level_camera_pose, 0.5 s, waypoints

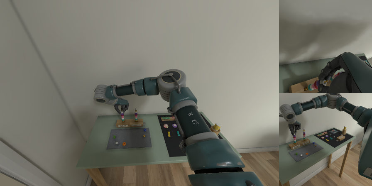R -121 438 471, 1 100 0, 67 0 75, 8, tips 15 33 124, 24 54 125, 7 58 125, -10 42 60, -21 41 54. Base. Camera 572, 0 53 85, 100 0 0
R470609368501600500567500575008t500500500i500500500m500500500r500500500l500500500 B500500500

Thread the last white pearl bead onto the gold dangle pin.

R470609368501600500567500575021t500493500i500512500m500509500r500500502l500500502
